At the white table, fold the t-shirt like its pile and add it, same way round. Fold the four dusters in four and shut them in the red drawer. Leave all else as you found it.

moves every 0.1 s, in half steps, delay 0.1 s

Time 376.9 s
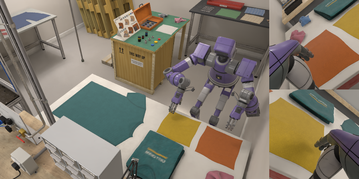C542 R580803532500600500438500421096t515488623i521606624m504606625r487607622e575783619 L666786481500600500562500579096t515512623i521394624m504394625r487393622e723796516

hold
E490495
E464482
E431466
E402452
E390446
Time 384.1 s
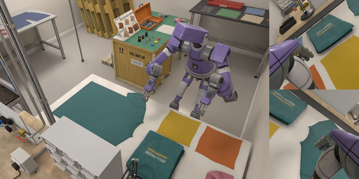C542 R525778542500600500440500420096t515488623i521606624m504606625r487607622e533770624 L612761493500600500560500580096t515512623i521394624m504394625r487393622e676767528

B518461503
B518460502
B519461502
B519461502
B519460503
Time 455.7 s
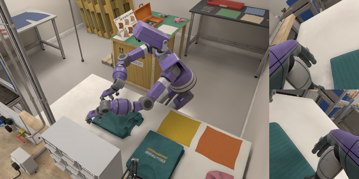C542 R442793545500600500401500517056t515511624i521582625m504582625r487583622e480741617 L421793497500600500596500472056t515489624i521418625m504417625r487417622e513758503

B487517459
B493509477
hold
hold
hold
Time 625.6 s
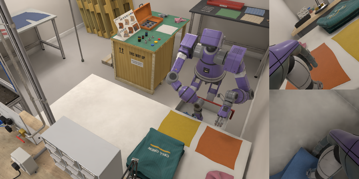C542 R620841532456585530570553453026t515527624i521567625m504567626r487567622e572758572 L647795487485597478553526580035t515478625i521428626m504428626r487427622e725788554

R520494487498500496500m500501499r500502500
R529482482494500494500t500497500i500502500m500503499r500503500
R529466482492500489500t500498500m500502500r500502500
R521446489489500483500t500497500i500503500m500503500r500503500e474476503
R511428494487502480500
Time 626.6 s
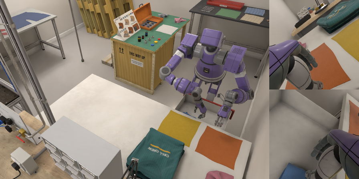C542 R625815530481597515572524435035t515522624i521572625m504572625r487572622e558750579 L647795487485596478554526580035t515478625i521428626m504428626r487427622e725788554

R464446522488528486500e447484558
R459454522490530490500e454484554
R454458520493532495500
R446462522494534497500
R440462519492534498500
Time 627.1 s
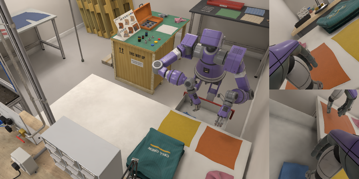C542 R613801536495600507549509413035t515522624i521572625m504572625r487572622e542746598 L647795487485597478553526580035t515478625i521428626m504428626r487427622e725788553

R435466519494534497500
R436470516494534497500
R437478513494536497500
R442484511495534498500
R450490504495534498500
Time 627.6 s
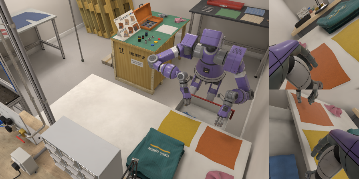C542 R598794540499600502522502402035t515522624i521572625m504572625r487572622e536744612 L647795487485596478554526580035t515478625i521428626m504428626r487427622e725788553

R456496499496534500500e494496523
R460500497498534501500e498496513
R460500494500534500500
R462502493500536500500
R463500490500536500500
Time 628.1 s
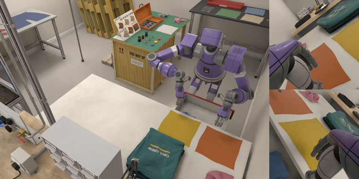C542 R586793539500600500489500401035t515522624i521572625m504572625r487572622e535743619 L647795487485597478554526580035t515478625i521428626m504428626r487427622e725788554

R467500486500534500500
R472500486501530502500
R477500487501526502500
R484500488500518500500
R492500493500510500500
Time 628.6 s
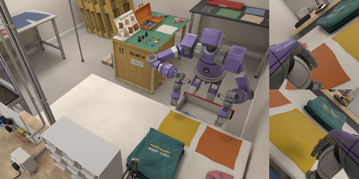C542 R578793536500600500461500408035t515522624i521572625m504572625r487572622e536745615 L647795487485597478553526580035t515478625i521428626m504428626r487427622e725788554

hold
hold
R499502498 L491500505502500499500
R495506496500502500500 L480502509504500498500
R493512495500504500500 L466504513507498496500
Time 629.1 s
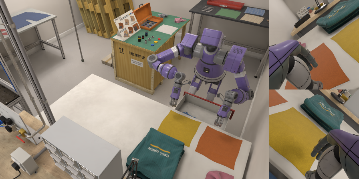C542 R577793535500600500459500409035t515522624i521572625m504572625r487572622e537746615 L646795488486597479554525581035t515478625i521428626m504428626r487427622e724788553

R492516493500506500500i500501500m500501500 L457508516508498494500r500501500
R491518491500508500500i500500501m500500501e501502493 L451512519510498493500
R489520492500508500500i500501500m500501500 L450514520511498494500m500501500
R488522490500508500500t501504500i500498500m500499500 L448516521511498494500
R491524491500506500500t501500500i500499500 L451518522510498493500
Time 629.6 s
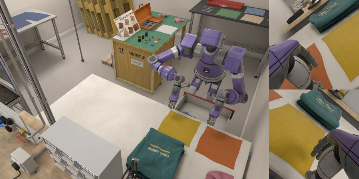C542 R574798533500600500453500412035t515522624i521572625m504573625r487572622e537747614 L633799494492599488553514584035t515478625i521428626m504428626r487428622e708792548

R491526491500506500500 L451520522510498493500
R491526491500506500500t500498500 L451522522511500494500
R490528490498506501500 L449526523511500494500
R491530491498506501500 L452530521511500494500
R493534495 L467536515509500495500
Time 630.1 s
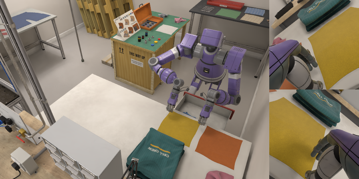C542 R572806530500600500448500415035t515522624i521572626m504572625r487572622e539751613 L620806500499600498553503585035t515478625i521428626m504429626r487428622e694795548

R497536499500502500500 L488538507505500497500
R502534499 L496536502
R502528499 L500526500
R500516500 L500514500
Lm500499500
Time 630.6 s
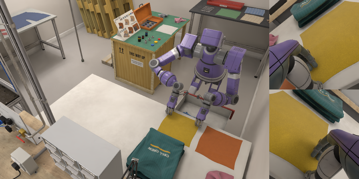C542 R571812530500600499447499415034t515522624i520571625m504571625r487572622e540755613 L618812501499600499553501585034t515478625i521429626m504429625r487428622e694795550

hold
Ri501501500 Lm500499500
Rt500502500i501499500m500499500r500498500 Lt501499500i500501500r500502500
Rt500505500i500497500r500494500 L500510500t501494499i500503499m500501500r500507500
R497510499t501512498i500493499m500497500 L499510498t501490498i500506499m500502500r500506500
Rt501517496i500490498m500496499r500496500 L498510496t502484496i500509498m500504499
R496510497t501516496i500491498m500495499r500497500 Lt502483496i500508498m500504499
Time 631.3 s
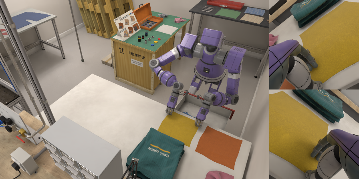C542 R571812530500600499447499415025t516529623i521567625m504569625r487567622e541755613 L618812501499600500553501585026t515473624i521432625m504431625r487434622e694795549

Rt500510498i500493499m500496500r500497500 L499508498t501489497i500507498m500503499r500502500
R498508501t500505499m500497500r500497500 Li500505499m500502500
R498506501t500504499i500496499m500497500r500496500 L499506498t500496500i500504500m500502501r500503500
R498506501i500496499m500497500r500496500 Li500503500
R499506498t500503499i500496499m500497500 L499506498t500497500i500504500m500502501r500503500
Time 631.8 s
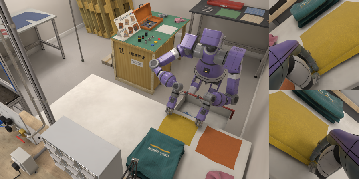C542 R571813529500600499447499415004t516542620i521559623m504563623r487562622e541755612 L617813500499600499553501585005t517458620i521441623m504437623r487437622e693795549

R499506498r500498500 L499506498t500496499i500504500m500502501r500503500
R497506499t500504500i500497500r500498500e498494496 L499506498i500504500m500503501r500504500
R497506499t500504499m500499501 L499506498t500496498i500504499m500503500
R496506497t500505499i500497500m500498501r500498500 L499506498t500495499i500504499r500503500
R496506497t500505498i500496499m500497500r500498500 L498506496m500502500
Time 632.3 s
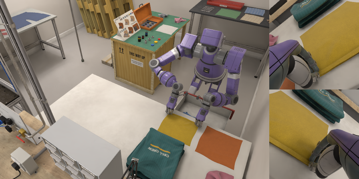C542 R571813528500600499447499415000t516542621i521556623m504560623r487559622e540754612 L617813500499600499553501585000t517457621i521444623m504440624r487441622e693795549

R496506497t500506498r500498500 Lt500495498i500503499m500502500
R496506497m500498500r500498500 L500506496t500494498i500503499m500503500r500502500
R496506497i499497499 L500506496
R496506497t500506498i499496499r500498500 L500506496t500493498i499503499
R496506497m500499500 L500508496r500501500
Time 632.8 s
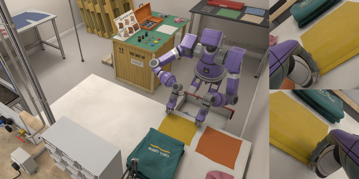C542 R570813528500600499447500415000t516543621i521554623m504557623r487556622e540754611 L616813499500600500553500585000t517457621i521446623m504442624r487444622e692795548

R496506497t501507498m500499500 L500508496i500504499r500501500
Rm500499500 Lt500493497m500502500
Ri500496499 Lt500492497i500504499m500503500r500501500
R497506499t501506498m500499500r500499500 L501508497
Lr500501500
Rt501507498m500498500 Li500504499
Ri500495499r500499500 Lt500491497
Lr500501500
Rt501508497m500498500r500499500 Li500505498m500503499
Ri500494498r500499500 Lr500501500
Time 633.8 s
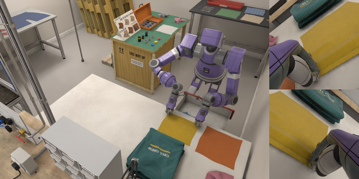C542 R570812527500600499447499415000t516544622i521553624m504554624r487553622e541754611 L616812499499600500553501585000t517457622i521447624m504443624r487447622e692795548

R497502499r500499500 L501502497t500490496
R498492501t501509497r500499500 L501492497m500503499
R500474500 L501474497m500503499
R500454500i499493497m500498499r500499500 L502454499i499506498r500501500
R500442500t501508497i499492497r500499500 L501440502
R501436502t500494503i499500501m500501502r500497500 L501436502t500506503i499498501m500498502r500502500
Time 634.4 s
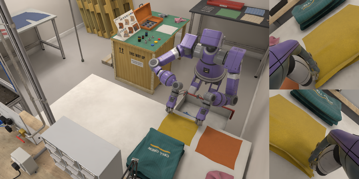C542 R570806527500600500447500415000t515545622i521554625m504553623r487551622e539751611 L616806498500600500553500585000t515454621i521446624m504446623r487448622e689794545

R501434502t500497503i500498501m500499502r500496500e490464494 L501436502t500504503i500502501m500501502r500505500
R502432504i500496500m500498501r500500499 L502434504m500502502r500501500
R503436505t500502500i500497499m500499500 L502434504t500499501i500504500m500504500r500499500
R503436505t501510496i499493497m500497498 L502434504t501495499i499503499m500501499
R501456502t502515494i499491496m500496498 L501456502t501488496i499507497m500503498
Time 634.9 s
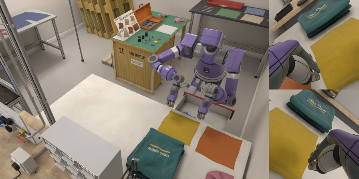C542 R570789528500600499447500415000t515541625i521552626m504552625r487550621e537744610 L617789499499600500553500585000t515459624i521447626m504448626r487450622e683790539

Rt501505498i499496499m500498500 Lt502483493i499509496m500504498
Rt501502499i500497499m500499500 L500500500t501494498i500504499m500502500
R500500500 L500500500t501498499i500503499m500500501
R498502496t501501499i500498499m500501500r500501501 L496502497t501499500i500502499m500499500r500499500
R494506489t501500500i499500500m500502500r500502501 L493506490t501500500
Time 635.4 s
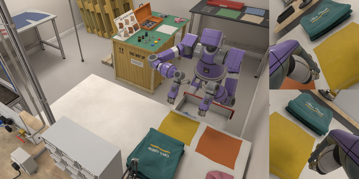C542 R570784528500600500447500415000t514542624i521552625m504551625r487551621e537741610 L617784499500600500553500585000t514457624i521447625m504448625r487449622e680788536

R490512481t500493500i500507500m500508500r500508500 L486510483t501507500i500495500m500494500r500493500
R486516474t500494501i500505500m500505501r500506500 L481514478t501507500m500496500r500497500
R485520472t501493501i500506500m500507501r500507500 L480520475t501507500i500495500m500494500r500493500
R484522470m500503500r500503500 L479524473i500497500m500497500r500497500
R483524468t500494500i500506500m500506500r500506500 L479526473t500506500i500494500m500494500r500493500
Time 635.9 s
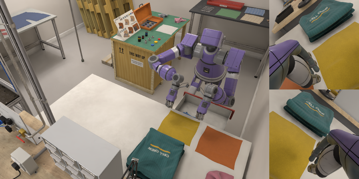C542 R567788522500600500447500415008t515535624i521558625m504558626r487559622e538743607 L612787494500600500553500585007t515464624i521442625m504442625r487442622e679787536

R484526470t500496500m500504500r500504500 L480526475t500504500i500496500m500496500r500496500
R486528474t500495500i500505500m500505500r500505500 L481528476t500506500i500494500m500494500r500494500e502496492
R487530475t500499500i500502500m500501500r500501500 L482530480t500503500i500497500m500497500r500497500e512492484
R488532477t500495500i500504500m500505500r500505500 L484532479t500506500i500494500m500494500r500494500e511492487
R488532477t500498500i500502500m500503500r500503500 L484532479t500502500i500497500m500497500r500497500e503496496
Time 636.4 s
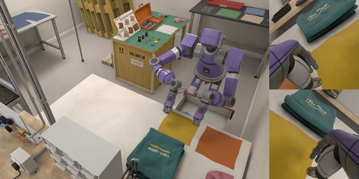C542 R563795515500600500447500415020t515530624i521565625m504564625r487564622e540746604 L607795488500600500553500585020t515471624i521435625m504435625r487435622e679786534

R489536479t500494500i500505500m500506500r500506500 L483536482t500506500i500494500m500494500r500494500
R490540481t500498500i500502500m500502500r500502500 L484540483t500502500i500498500m500498500r500498500
R494540485t500494500i500505500m500505500r500505500 L489540488t500507500i500494500m500494500r500494500
R495540491t500490500i500509500m500509500r500509500e508512494 L494540492t500511500i500490500m500490500r500490500
R495538496t500486500i500513500m500513500r500513500 L497538495t500513500i500488500m500488500r500488500
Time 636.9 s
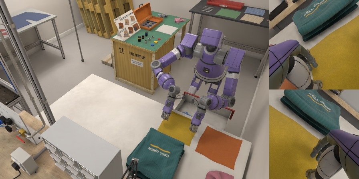C542 R560805510500600500447500415033t515523624i521571625m504571625r487572622e543750601 L603805483500600500553500585035t515478624i521428625m504428625r487427622e678786534

R498536496 L498538496r500491500
R501532497 L499532498
R499522498i500502500 L500522500
R500512500 L500512500
hold
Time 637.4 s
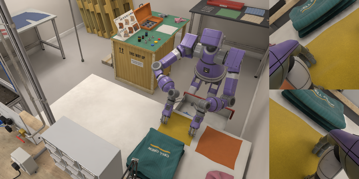C542 R560812509500600499447499415057t515510624i521582625m504582625r487583622e545753600 L603812482499600499553501585056t515489624i521418625m504418625r487417622e679788536

Rm501501500 Lm500499501
Rt501500500 Lm501499501
Rt501502500i500499500m501500500r500499500 Lt500498500i500501500m501500501r500501500
Rt501505500i500498500m500499500r500494500 Lt500496500i500502500r500506500
Rt501511499i500494500m500497500 Lt501491500i500504500m500502500
Rt502518498i500491499m500495500 Lt501486499i500507500m500503500r500505500
Rt501518498i500490499m500494500r500497500 Lt501486499i500507500m500504500r500503500
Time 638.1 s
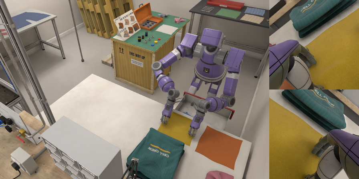C542 R560812509500600499447500415050t515516624i521580625m504581625r487578622e545753600 L603812482499600499553501585051t515485624i521420625m504419625r487422622e679788536

R499510503t501512498i500491499m500494499r500496500 Lt501486498i500508499m500505500r500503500
Rt500504500m500494500r500494500 Lt500493499i500507499m500505500r500504500
Rt500498501i500497500r500494500 Lt500499500i500505500m500504500r500505500
Rr500495500 Lm500503500r500505500
Rt499495501i500500501r500498500 Lt500503501i500501500r500502500
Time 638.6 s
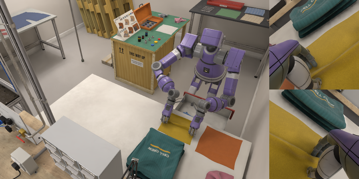C542 R560812509500600499447499415027t516530622i521571624m504573624r487571622e545753600 L603812482499600499553501585030t516472623i521428625m504425624r487428622e680788536

Rt499492502i500502501m500501501r500503500 Lt500506501i500499500m500500501r500498500
Rt499490502i500504501m500503501r500506500 Lt499509502i500497501m500498501r500495500
Rt499490502i500505501r500506500 Lt499509501r500495500
Rt500490501i500505500m500503500 Lt500509501i500497501
Rt500489501i500504500m500503501 Lt500508501
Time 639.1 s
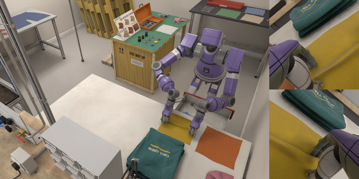C542 R560812509500600499447499415036t515523624i521574625m504575625r487576622e545753600 L603812482499600499553501585039t515479624i521426625m504425625r487424622e680788536

Rt500490501i500503500 Lt500507501i500496501m500498501
Rt500494500i500501500m500501500r500499500 Lt500502500i500499500m500500501r500502500
Rt500502500i500499500m499500500r500495500 Lt500497500i500502500r500506500
Rt501509499i500495500m500498500 Lt501491499i500505499m500502499r500507500
Rt501515498i500492499m500496500 Lt501486498i500507499m500503499
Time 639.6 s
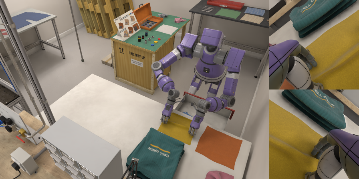C542 R560812509500600499447499415040t515520624i521576625m504575625r487572622e545753600 L603812482499600499553501585039t515480624i521427625m504425625r487429622e679788536

Rt502518496i500491498m500495499 Lt501486497i500508498m500504499
Rt501514497i500491498m500495499r500498500 Lt501486497i500508499m500504500r500502500
Rt500507499m500496500r500497500 Lm500504500r500503500
Rt499486504i500504502m500500502r500501500 Lt500498500
Rt499487504i500503502m500500502r500499500 Lt500500501i500503500m500502500r500504500
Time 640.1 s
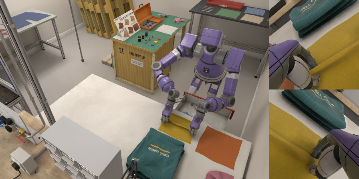C542 R560813509500600499447499415017t516536622i521566624m504569624r487569622e545753600 L603812482499600499553501585015t516464621i521436624m504432624r487433622e680788536

Rt499489503i500503502m500500502 Lt500502501i500501500
Rt499496501i500499501m500498501r500497500 L501508502t500498500i500503500m500502500r500503500
Rt500502500i500499500m500499500r500494500 Lt500495499i500504499m500503500
Rt500509498i500495499m500497499 Lt500496499r500502500
Rt501511497i500494498m500497499 Lt500499500i500502500r500502500
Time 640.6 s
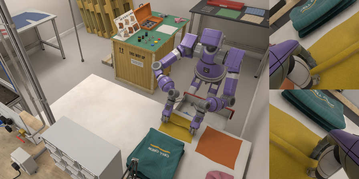C542 R560812509500600499447499415020t515532624i521566625m504567625r487564622e545753600 L603813482499600499553501585008t516461621i521440623m504435623r487437622e680788537

R499510503t501512497i500494498m500497499 Lt500498500i500503500m500502501r500502500
Rt501510497i500494498m500497499r500499500 Lt500495499i500504500
Ri500496499 Lt501494498i500504499m500502500r500502500
Rt500504499i500497500m500498501r500498500 Lt501494498i500504499m500503500r500502500
Rt500503499i500497500m500498500 Li500504499r500503500
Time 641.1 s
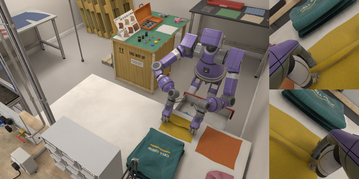C542 R560813509500600499447499415002t516545620i521560623m504563623r487562622e545753600 L603813482499600499553501585001t516457620i521443623m504439623r487440622e680788537

Rt500503499r500498500
Rt500504499i500496499m500498500r500498500 Lt500495498i499504499m500501500
Rr500498500 Li499505499m500501500
Rt500504499i500495499m500498500 Lt500494498r500501500
Rt500505498r500499500 Lm500501500
Rm500498500r500499500 Li500506499m500502500r500501500
Rr500499500 Lt501493498r500501500
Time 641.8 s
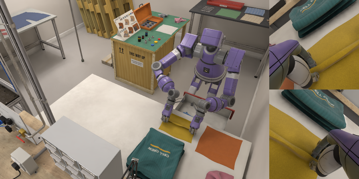C542 R560813509500600499447499415000t516545621i521559624m504560624r487559622e545753600 L602813483499600499553501585000t516457621i520443624m504441623r487443622e679788537

Ri499494499r500499500
Rr500499500 Lt501492497i500506498m500501500r500502500
Rt500506498 Lt501491497i500507498m500502500
Ri500494498m500498500r500499500
Rt501507498
Ri500493498r500499500 Lr500501500
Rm500498499r500499500 Li499508497m500502499
Rt501507497r500499500 Lt500490496
R499502503r500499500 L501504502
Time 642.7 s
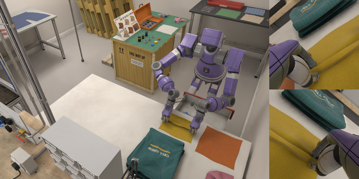C542 R560812509500600499447499415000t516545621i521559624m504558624r487556622e545753600 L603812482499600499553501585000t516458622i521444624m504444624r487446622e680788536

R499494503 L501494502
R500480500 L500480500
R500464500 L500464500
R500456500 L499456498
R496452497e491472496 L498452496
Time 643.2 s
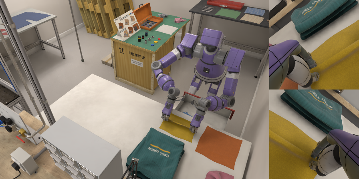C542 R560806509500600500447500415000t516545621i521559625m504557624r487556622e543751600 L603806483500600500553500585000t516457622i521444625m504444623r487446622e678786535

R496450493 L497450495
R496450493500500500500 L496450493
R496450493498500501500 L495450491498500501500
R493452490495500503500 L494452489495500503500
R492454489496500505500 L494452489493500504500
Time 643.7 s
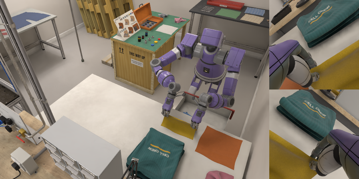C542 R559794507499600498447498415000t516545621i521559625m504557624r487556622e542745599 L602794481499600499553502585000t516457622i521444625m504444623r487446622e675783531

R492452489494500506500 L493452488493500504500
R492456486491500505500 L492456486491500505500
R492460486489500506500e495482498 L491460484489500506500
R493468488489500506500 L493470488491500505500
R493476490493500504500 L494476489493500504500
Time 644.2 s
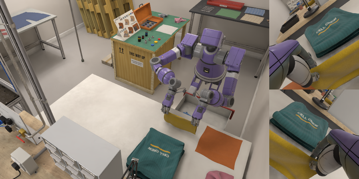C542 R557782504494599491447489416000t516545621i521559625m504557624r487556622e541741598 L599782477495599491553511584000t516457622i521444625m504444623r487446622e672779527

R494488494496500502500 L495486496495500503500
L497496499m500501500
hold
hold
hold
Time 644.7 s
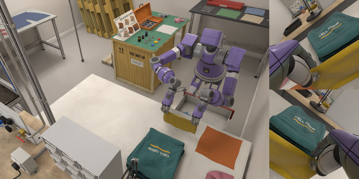C542 R556780502493599488448486416000t516545621i521559625m504557624r487556622e541740598 L599779476493599488552514584000t516457622i521444625m504444624r487446622e671778526

R500500500 Lr500501500
hold
hold
hold
hold
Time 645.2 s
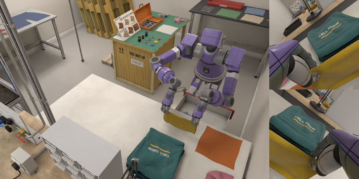C542 R556780502493599488448486416000t516545621i521559625m504557624r487556622e541740598 L599779476493599488552514584000t516457622i521444625m504444624r487447622e671778526

hold
hold
hold
R501504502496500502500 L500504500497500504500
R501508502493500504500 L501510502494500506500
R502516504489500508500 L504516503489500506500
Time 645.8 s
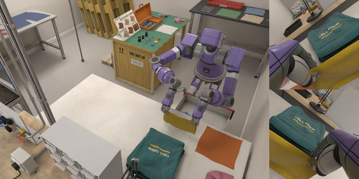C542 R556780503492599486448484416000t516545621i521559625m504557624r487556622e540741599 L599780476491599486552517584000t516457622i521444625m504444624r487447622e673780527

R503520505485500510500 L505518504486500508500
R505524509482500509500t500508497 L505522509483500511500e537526523
R507524512482500509500 L507526512482500512500
R513526520483500511500 L512528518482500512500
R517528527482500512500i500492497m500498500 L517528527483500511500
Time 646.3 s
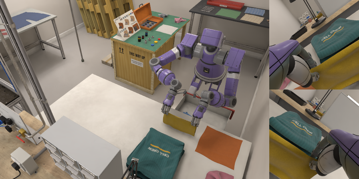C542 R557786505482594471450466420000t516545621i521559625m504557624r487556622e540748605 L600786478482594471550534580000t516457622i521444625m504444624r487447622e683787535

R519528531482500509500r500499500 L520526533484500509500
R521528534486500508500e501524527 L521528534486500508500
R521528534489500508500 L521528534488500507500
R521528534490500507500 L521528534489500506500
R522530533491500505500 L521530534492500506500
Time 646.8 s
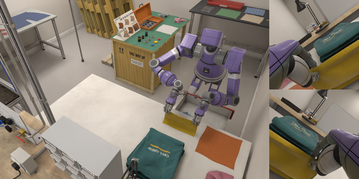C542 R562793513475588459454452425000t516545621i522559625m504557624r487555622e541755613 L606793487475588459547548575000t516457622i521444625m504444624r487447622e695794547

R520530533493500504500 L521530534494500506500t501491497
R519532531495500503500 L520532533493500504500
R519532531495500503500 L519534531493500504500e536506537
R519532531495500503500e507518517 L518532529t501490496i500509497m500502499
R519532531496500502500e508516514 L518532529498500501500
